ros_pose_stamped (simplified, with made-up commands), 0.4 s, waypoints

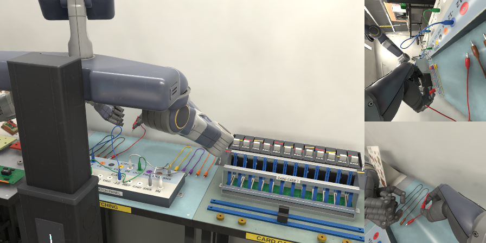R 546 98 127, -43 64 -64, 89 43 -16, 0, tips 15 38 124, 16 58 125, 7 45 63, -10 42 56, -22 42 51. L 511 137 144, 49 -62 -61, 79 62 0, 5, tips 17 -32 106, 18 -61 108, 6 -43 74, -10 -40 66, -22 -39 59. Base. Camera -829 -551 787, 88 28 -39, 31 -95 1
right_pose: {position: {x: 0.5458, y: 0.0983, z: 0.1271}, orientation: {x: -0.508, y: -0.750, z: -0.159, w: 0.392}}
right_gripper: {position: 0.0000}
right_thumb: {thumb_x: 0.0147, thumb_y: 0.0384, thumb_z: 0.1239}
right_index: {index_x: 0.0160, index_y: 0.0579, index_z: 0.1252}
right_middle: {middle_x: 0.0068, middle_y: 0.0453, middle_z: 0.0626}
right_ring: {ring_x: -0.0104, ring_y: 0.0424, ring_z: 0.0561}
right_little: {little_x: -0.0217, little_y: 0.0416, little_z: 0.0508}
left_pose: {position: {x: 0.5112, y: 0.1374, z: 0.1443}, orientation: {x: 0.393, y: 0.807, z: -0.194, w: 0.396}}
left_gripper: {position: 0.0054}
left_thumb: {thumb_x: 0.0172, thumb_y: -0.0320, thumb_z: 0.1065}
left_index: {index_x: 0.0180, index_y: -0.0615, index_z: 0.1080}
left_middle: {middle_x: 0.0061, middle_y: -0.0434, middle_z: 0.0742}
left_ring: {ring_x: -0.0096, ring_y: -0.0399, ring_z: 0.0659}
left_little: {little_x: -0.0216, little_y: -0.0393, little_z: 0.0594}
base: {forward: 0.0000, left: 0.0000, turn_left: 0.000}

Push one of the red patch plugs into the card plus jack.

right_pose: {position: {x: 0.5458, y: 0.0982, z: 0.1271}, orientation: {x: -0.508, y: -0.750, z: -0.160, w: 0.392}}
right_gripper: {position: 0.0006}
right_thumb: {thumb_x: 0.0188, thumb_y: 0.0669, thumb_z: 0.1101}
right_index: {index_x: 0.0212, index_y: 0.0307, index_z: 0.1121}
right_middle: {middle_x: 0.0067, middle_y: 0.0453, middle_z: 0.0625}
right_ring: {ring_x: -0.0106, ring_y: 0.0427, ring_z: 0.0560}
right_little: {little_x: -0.0209, little_y: 0.0408, little_z: 0.0513}
left_pose: {position: {x: 0.5078, y: 0.1416, z: 0.1330}, orientation: {x: 0.353, y: 0.860, z: -0.146, w: 0.338}}
left_gripper: {position: 0.0056}
left_thumb: {thumb_x: 0.0173, thumb_y: -0.0316, thumb_z: 0.1066}
left_index: {index_x: 0.0180, index_y: -0.0612, index_z: 0.1079}
left_middle: {middle_x: 0.0060, middle_y: -0.0436, middle_z: 0.0745}
left_ring: {ring_x: -0.0096, ring_y: -0.0398, ring_z: 0.0659}
left_little: {little_x: -0.0215, little_y: -0.0393, little_z: 0.0587}
